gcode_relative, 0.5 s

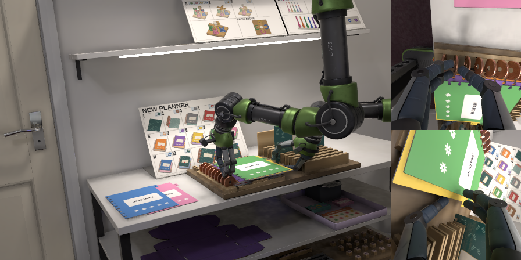R 435 119 838, 69 47 -55, 45 31 84, 27, tips 0 -23 145, 12 21 147, -12 21 146. L 412 358 856, -4 0 -100, 100 -4 -4, 7, tips 0 13 145, 12 -12 146, -12 -12 146. Base. Camera -796 1016 1295, 89 -41 -21, -43 -90 -8

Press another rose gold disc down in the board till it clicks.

T2 G91 G1 X0.0 Y0.0 Z-5.6 A0.0 B0.0 C0.0 S7.7
